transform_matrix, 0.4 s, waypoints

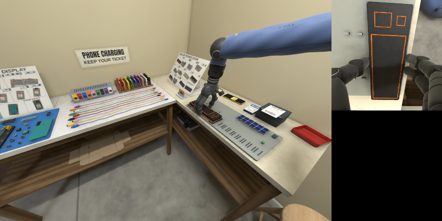R 792 23 44, 0 4 -100, -78 63 2, 77, tips 0 -50 176, 15 50 178, -15 50 178. Camera 137 30 475, 74 31 -60, 38 -92 0
matrix: -0.631 -0.776 -0.003 0.792 -0.776 0.630 0.036 0.023 -0.026 0.025 -0.999 0.044; gripper: 0.077; thumb: 0.000 -0.050 0.176; index: 0.015 0.050 0.178; middle: -0.015 0.050 0.178

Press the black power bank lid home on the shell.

matrix: -0.631 -0.776 -0.003 0.793 -0.776 0.630 0.036 0.024 -0.026 0.025 -0.999 0.050; gripper: 0.083; thumb: 0.000 -0.053 0.177; index: 0.015 0.052 0.178; middle: -0.015 0.052 0.178
